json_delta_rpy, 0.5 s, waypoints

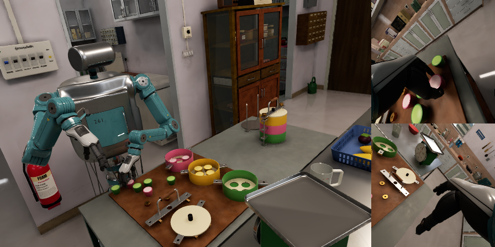R 561 -141 301, 0 0 -100, 94 35 0, 96, tips 15 -12 123, 21 106 124, 4 106 125. L 373 -9 38, 0 0 -100, -50 86 0, 25, tips 16 -19 124, 15 -73 125, 7 -44 74. Base. Camera 1383 -194 714, -82 43 -38, 50 86 -11

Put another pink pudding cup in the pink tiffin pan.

{"right": {"position": {"x": 0.0, "y": 0.1, "z": 0.0}}, "left": {"position": {"x": -4.0, "y": 21.8, "z": 61.5}, "rotation": {"roll": 0.0, "pitch": 0.0, "yaw": -5.8}, "grip": 0.08, "thumb": {"thumb_x": -0.2, "thumb_y": -11.4, "thumb_z": -1.2}, "index": {"index_x": 1.4, "index_y": 12.0, "index_z": -2.1}, "middle": {"middle_x": 0.0, "middle_y": -0.1, "middle_z": -5.2}}, "base": {"forward": 0.0, "left": 0.1, "turn_left": 0.0}}
